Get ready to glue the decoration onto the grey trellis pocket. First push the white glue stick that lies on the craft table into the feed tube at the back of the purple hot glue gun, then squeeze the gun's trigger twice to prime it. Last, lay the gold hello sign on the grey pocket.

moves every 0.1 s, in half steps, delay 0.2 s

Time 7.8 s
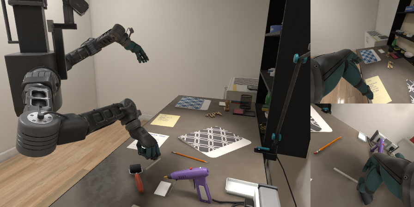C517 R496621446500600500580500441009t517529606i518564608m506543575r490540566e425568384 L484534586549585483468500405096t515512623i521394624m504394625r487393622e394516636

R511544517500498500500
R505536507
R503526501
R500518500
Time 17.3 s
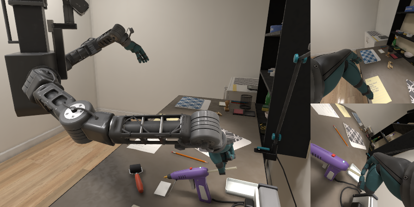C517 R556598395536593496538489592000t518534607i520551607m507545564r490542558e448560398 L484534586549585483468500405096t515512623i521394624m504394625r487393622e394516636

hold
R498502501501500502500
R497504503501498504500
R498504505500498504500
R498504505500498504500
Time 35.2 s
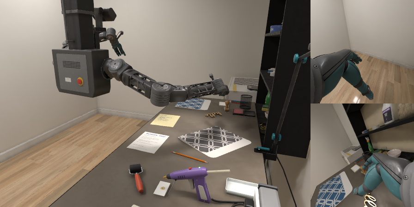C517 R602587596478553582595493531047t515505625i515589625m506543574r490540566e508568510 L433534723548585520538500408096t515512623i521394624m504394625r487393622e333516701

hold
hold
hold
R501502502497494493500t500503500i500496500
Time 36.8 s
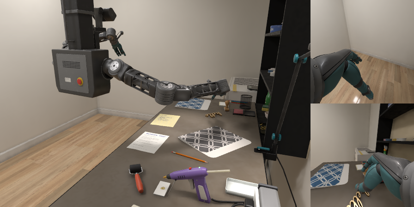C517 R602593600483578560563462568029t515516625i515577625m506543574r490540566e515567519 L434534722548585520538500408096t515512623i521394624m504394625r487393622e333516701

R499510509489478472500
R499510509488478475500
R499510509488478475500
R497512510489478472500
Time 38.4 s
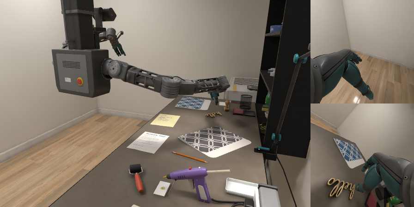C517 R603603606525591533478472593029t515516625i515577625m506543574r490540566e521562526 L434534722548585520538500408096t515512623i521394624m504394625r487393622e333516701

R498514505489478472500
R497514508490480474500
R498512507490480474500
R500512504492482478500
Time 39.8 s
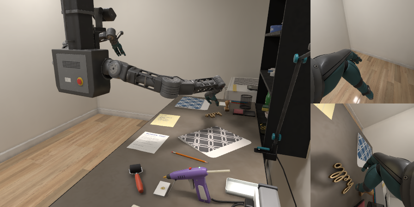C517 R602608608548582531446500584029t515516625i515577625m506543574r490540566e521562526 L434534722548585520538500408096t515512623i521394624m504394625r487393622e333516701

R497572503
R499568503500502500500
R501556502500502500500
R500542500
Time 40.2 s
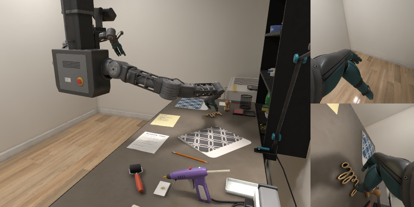C517 R602621609548582530447500585029t515516625i515577625m506543574r490540566e521567528 L434534722548585520538500408096t515512623i521394624m504394625r487393622e333516701

R500528500
R500518500
hold
hold
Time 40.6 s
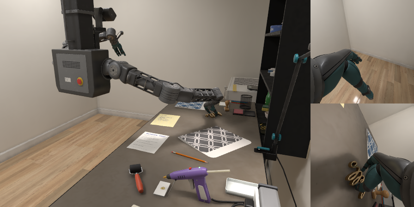C517 R602627609548582530448500585029t514516625i515577625m506543574r490540566e520570529 L434534722548585520538500408096t515512623i521394624m504394625r487393622e333516701

Rt502500500
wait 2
R497508499t502505500i501495500
R497506499
R497504499
Rt501505500i500495500
Ri500495500
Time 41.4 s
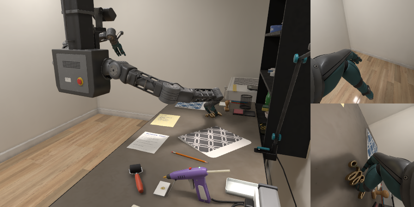C517 R602627609548582530448499585026t514518624i515576625m506543574r490540566e520570530 L434534722548585520538500408096t515512623i521394624m504394625r487393622e333516701

Rt501504500i501500500
Rt501505500
Rt501505500i500501500
Rt501505500
Rt501505500
Rt501505500
Rt502505500
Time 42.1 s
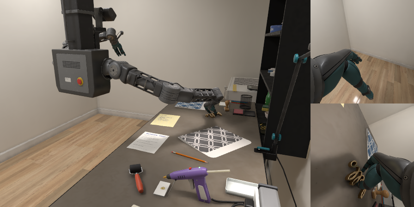C517 R603627609548582530448500585018t514526625i514575625m506543574r490540566e520570529 L434534722548585520538500408096t515512623i521394624m504394625r487393622e333516701

Rt502505500
Rt502505500
Rt502506500
Rt502506499
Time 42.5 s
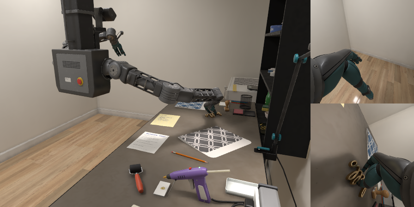C517 R603627609548582530448500585014t513530625i514575625m506543574r490540566e520570529 L434534722548585520538500408096t515512623i521394624m504394625r487393622e333516701

Rt502507499
Rt502506499
Rt501504500
Rt501504500
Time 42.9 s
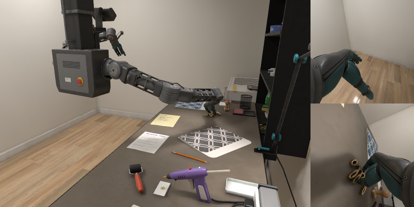C517 R603627609548582530448500585008t514536624i514575625m506543574r490540566e520570529 L434534722548585520538500408096t515512623i521394624m504394625r487393622e333516701

hold
Rt501504500
R497502497t501505500
R496486495t502502499i501497500
R496466489t502506498i501491499m500500498r500500498
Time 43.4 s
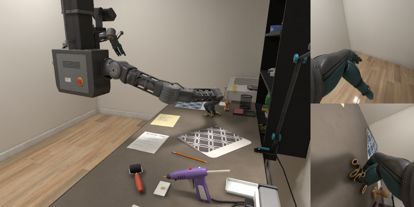C517 R602627609548582530448500585005t514539625i514575625m506543574r490540566e520570529 L434534722548585520538500408096t515512623i521394624m504394625r487393622e333516701

R495448474t501509496i501487498m500500497r500500497e491480469
R490442457t501505498i501493499m500500497e481494460
R484444442t500498502i500500501m500500502r500500501
R480444424i499500501
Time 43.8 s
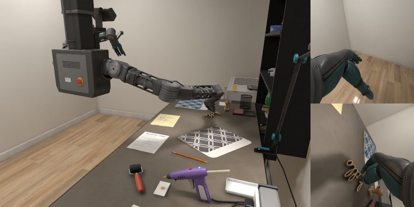C517 R601618604548582530448500585000t516546622i516565624m506543571r490540564e518567523 L434534722548585520538500408096t515512623i521394624m504394625r487393622e333516701

R479450410t499498502i499498501r500500502
R476466398i500496500
R475484394i500495500e450528457
R472494393i500494500e450522459
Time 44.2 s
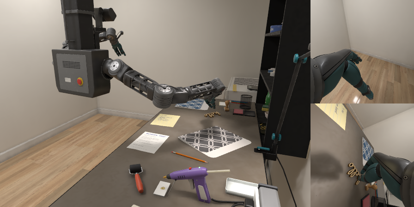C517 R596608586548582530447500585000t515543625i515565626m506543574r490540566e509574514 L434534722548585520538500408096t515512623i521394624m504394625r487393622e333516701

R472498393i500495500e450520463
R472500393i501494500e452518469
R472500393i501494500e457514471
R474498392i500494500e460510474
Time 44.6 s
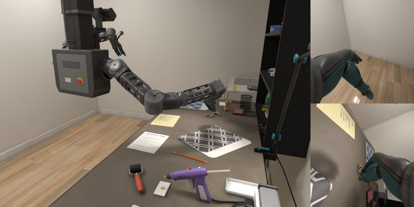C517 R590607563548582530447500585000t515543625i516558626m506543574r490540566e498578506 L434534722548585520538500408096t515512623i521394624m504394625r487393622e333516701

R474500392i500494500e463504476
R473502395t501505498i501494498
R473512401t501510496i502490496m500500497r500500498
R477528410t501505498i501497498r500500497
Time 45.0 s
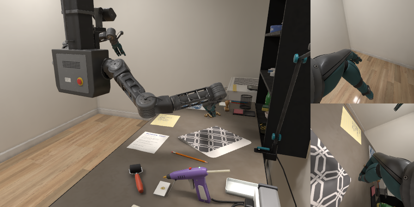C517 R584607540548582530447500585000t515542625i516553626m506543574r490540566e490579501 L434534722548585520538500408096t515512623i521394624m504394625r487393622e333516701

R480542424t500502499i499500500
R485552437i500501500m500501500r499500500
R487558449m500500502r500500502
R489558459t501506498i501497499m500500501r500500501e490504497
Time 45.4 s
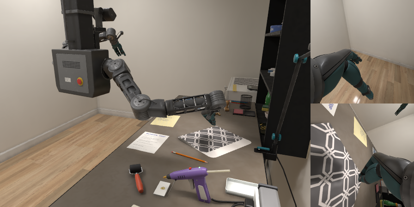C517 R580614523548582530447499585000t514540625i517552626m506543571r490540563e485581499 L434534722548585520538500408096t515512623i521394624m504394625r487393622e333516701

R492548473t500504499i500500499
R496536484t501503499i500501500
R500524496m500500501r500500501
hold
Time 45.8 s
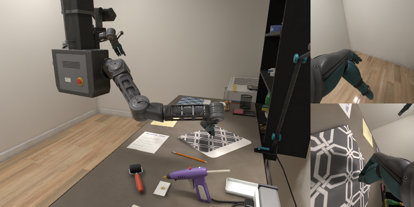C517 R578625516548582530447500585000t514539625i517551625m506543573r490540564e484583499 L434534722548585520538500408096t515512623i521394624m504394625r487393622e333516701

Rt501515496i501493497m500500499r500500499
Rt502520494i502488495m500500497r500500497
hold
Rt503520494i502488495m500500497r500500497
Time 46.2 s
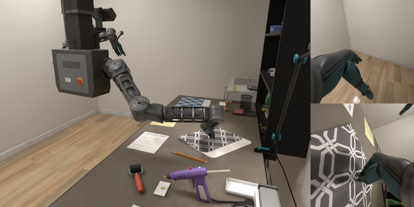C517 R578626517548582530447500585000t514541625i518550625m506543571r490540563e484583500 L434534722548585520538500408096t515512623i521394624m504394625r487393622e333516701

Ri501487495m500500497r500500497
Rm500500497
Rm500500497r500501497
Rm500500497r500501497
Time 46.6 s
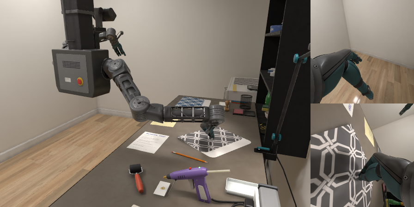C517 R578626517548582530447500585000t513544625i516553626m506543568r490540560e484583500 L434534722548585520538500408096t515512623i521394624m504394625r487393622e333516701

Rt503518494m500500497
Rm500500497r500501498
Rm500501498
Rr500501499
Rm500501499r500501499
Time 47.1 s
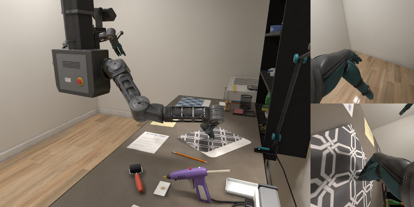C517 R578626517548582530447500585000t513543625i516552626m506545563r490543556e484583500 L434534722548585520538500408096t515512623i521394624m504394625r487393622e333516701

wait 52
R501474508
R503448520t503511496i501490496m500500501r500500502
R513438544t502493500i499508501m500498504r500499505
R518440570498498501500t502478500i499516500m500500506r500497507
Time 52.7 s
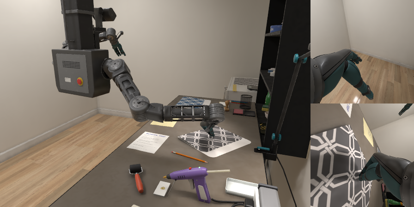C517 R578621519548582530447500585000t513543625i516552626m506545563r490543556e484582499 L434534722548585520538500408096t515512623i521394624m504394625r487393622e333516701

R521446588t502476499i498525501m500499508r500499506e522490507
R523454594500498500500t501480499i499524499m500500506r500499505e525488510
R522468597502498499500i499513499m500500502r500500504e528492513
R523480600502498499500i500504499m500500502
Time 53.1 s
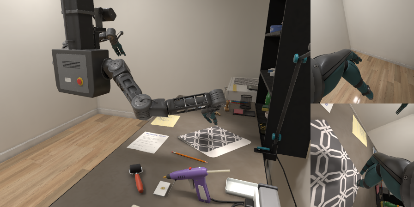C517 R582610535548583530446501584023t515520625i515574627m506544572r490541563e489580500 L434534722548585520538500408096t515512623i521394624m504394625r487393622e333516701

R524490604502496499500t500498500m500500502
R524496604
R524500602500498500500e540488526
R524502602500498500500e542480525
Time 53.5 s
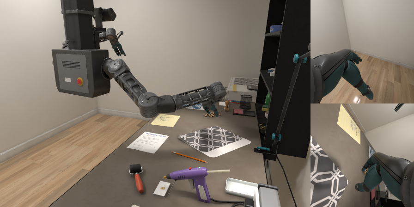C517 R588607557547582531445500583029t515516625i515578626m506544574r490541566e496579505 L434534722548585520538500408096t515512623i521394624m504394625r487393622e333516701

R524502604e545480530
R524502604502498499500e547478534
R522500603502496499500
R522500603
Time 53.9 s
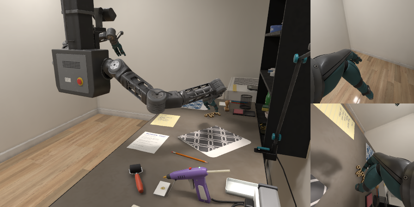C517 R593607579546583532444500583030t515516625i515578626m506544574r490541566e506575511 L434534722548585520538500408096t515512623i521394624m504394625r487393622e333516701

R524500602500498500500
R522500597500498500500e549446544
R516500577
R512500555502498499500
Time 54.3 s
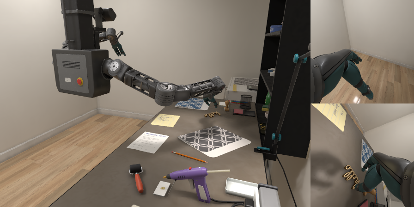C517 R598607601546583532442500582030t515516625i515578626m506544574r490541566e517566521 L434534722548585520538500408096t515512623i521394624m504394625r487393622e333516701

R506502534
R504500518
R503500507
R501500504
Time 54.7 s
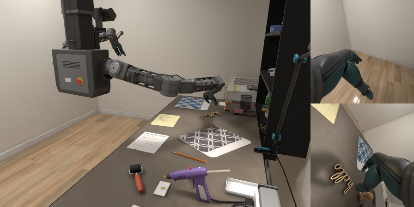C517 R600607609546583533442500581030t515516625i515578626m506544574r490541566e521559525 L434534722548585520538500408096t515512623i521394624m504394625r487393622e333516701

hold
hold
hold
R502528499
R502556499
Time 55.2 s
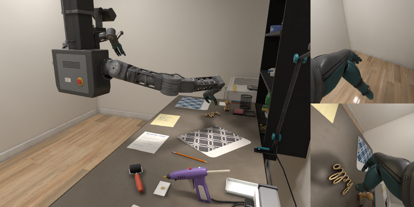C517 R600607610546582533442500581030t515516625i515578626m506544574r490541566e522559526 L434534722548585520538500408096t515512623i521394624m504394625r487393622e333516701

R502570499e502516512
R502568499
R502556499
R500540500
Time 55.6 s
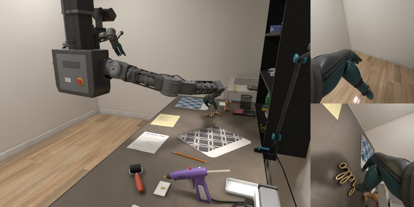C517 R600620609546582533441500581030t515516625i515578626m506544574r490541566e522562528 L434534722548585520538500408096t515512623i521394624m504394625r487393622e333516701

R500526500
R502516499
hold
hold
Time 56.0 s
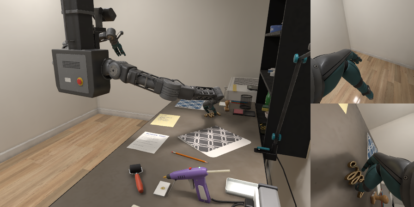C517 R600627609546582533442500581030t515516625i515578626m506544574r490541566e522567530 L434534722548585520538500408096t515512623i521394624m504394625r487393622e333516701

hold
Rt500506500i500495500
hold
R498502501i500495500
Rt501505500i500494500
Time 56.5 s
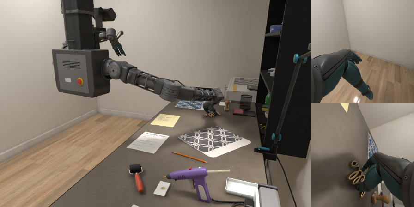C517 R601627609546582533442500581025t514519625i515575626m506544574r490541566e522567530 L434534722548585520538500408096t515512623i521394624m504394625r487393622e333516701

Rt501505500i500494500
Ri500493500
Rt501505500i501493500
Rt501505500i501493500
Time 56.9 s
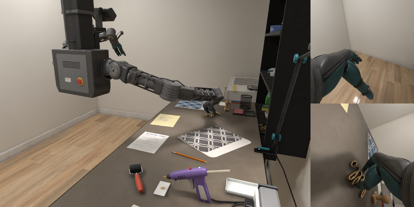C517 R600627609546582533442500581018t514524625i515570626m506544574r490541566e521567530 L434534722548585520538500408096t515512623i521394624m504394625r487393622e333516701

Rt501505500i501493500
Rt501505500i501492500
Rt500505499i501491499
Ri501493498
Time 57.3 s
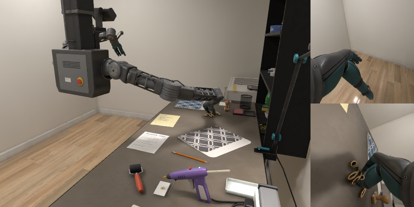C517 R600626610546582534442499581011t515528625i515565627m506544574r490541566e522567530 L434534722548585520538500408096t515512623i521394624m504394625r487393622e333516701

Rt501509497i502489496m500500498r500500498
Rt502514495i503485494m500500497r500500497
Rt502515496i503485495
Rt501515496m500500497r500500497
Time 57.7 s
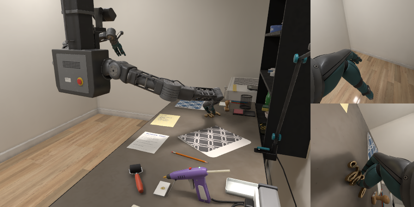C517 R600627610546582534442499581008t515530624i516562626m506544573r490541564e521567530 L434534722548585520538500408096t515512623i521394624m504394625r487393622e333516701

Rt501514496m500500497r500500497
R499504498m500500497
Rm500500497r500500497
R499500498
R499496498m500500497r500501497
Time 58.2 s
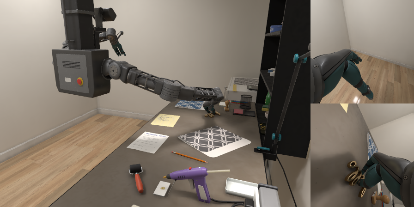C517 R601627610546582534442499581008t515530624i516562625m506544568r490541560e522567530 L434534722548585520538500408096t515512623i521394624m504394625r487393622e333516701

R499488498
R500482500t501509498i501489497m500500497r500501498
R501478502t501505499i500493498r500501499
R500476500m500501499
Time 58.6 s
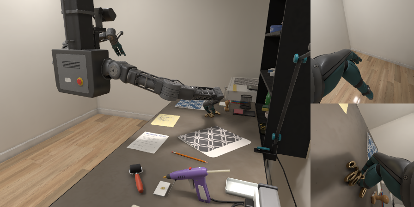C517 R600625609546583533442500581008t515530624i516562626m506544565r490542557e522566529 L434534722548585520538500408096t515512623i521394624m504394625r487393622e333516701

R500480500t501507498e502480495
Rm500500501r500500501
hold
R500500500t500509498i501492498
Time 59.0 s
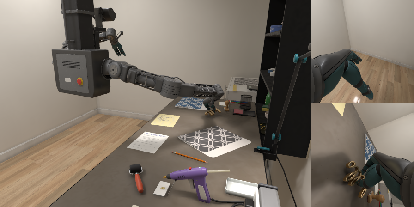C517 R600621609546582533442500581009t516529624i516562625m506545564r490542557e522563528 L434534722548585520538500408096t515512623i521394624m504394625r487393622e333516701

Rt500510497i501491497m500500499r500500499
Rt500512497i501489497m500501499
R499498498t501514496i502487496r500501499
R496486484t501515496i502486496m500501499e495498487
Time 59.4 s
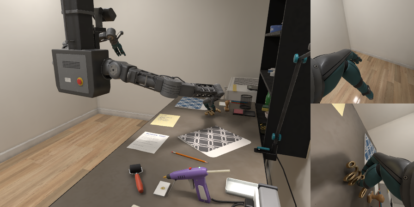C517 R600621609546582533442500581008t515530624i515562625m507544564r490542557e522563528 L434534722548585520538500408096t515512623i521394624m504394625r487393622e333516701

R492470469m500500499e485500471
R489464453t501514496r500500499e478514464
R485458437e465538460
R484454423
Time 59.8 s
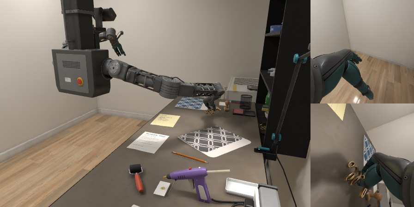C517 R599616604546582533441500581008t515530624i515562626m507545563r490543556e519564523 L434534722548585520538500408096t515512623i521394624m504394625r487393622e333516701

R481460409
R478468397
R476480391e451528456
R475490390e453522460
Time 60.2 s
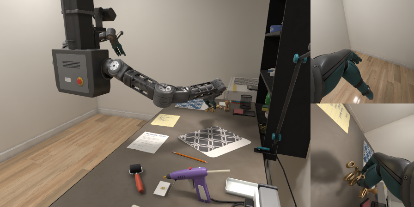C517 R594608585546582534441500581008t515530624i515562626m507545563r490543555e509573514 L434534722548585520538500408096t515512623i521394624m504394625r487393622e333516701

R475496390498500501500e452520465
R475500390e456518469
R474500392e457514471
R474500392e460508474
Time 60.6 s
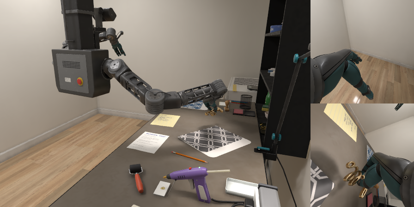C517 R589607561546583533442500581008t515530624i515562626m507545563r490543555e499577506 L434534722548585520538500408096t515512623i521394624m504394625r487393622e333516701

R474502392e466504477
R474506392e468500478
R477518400
R479532412
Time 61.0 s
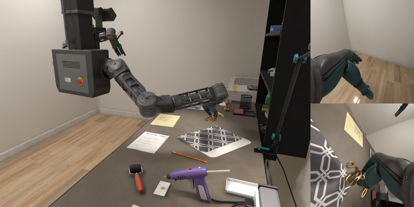C517 R583607538546582533441500581008t515530624i515562626m507545563r490543555e491578501 L434534722548585520538500408096t515512623i521394624m504394625r487393622e333516701

R484548429
R487556443
R489558453t501512497i502488496
R491556460t500507498i501492497
